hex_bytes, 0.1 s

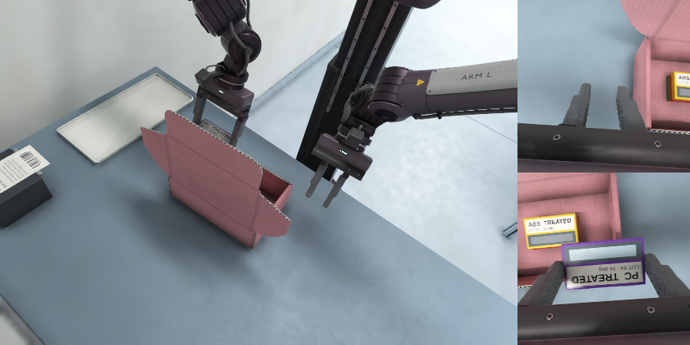R -21 596 559, -19 94 -28, -83 0 56, 94. L 207 595 400, -35 77 -54, -84 0 54, 30. Base. Camera 732, 11 79 60, 99 -13 0

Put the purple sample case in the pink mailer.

88F6E68738058007F13B9800800800800800800B9F800800800
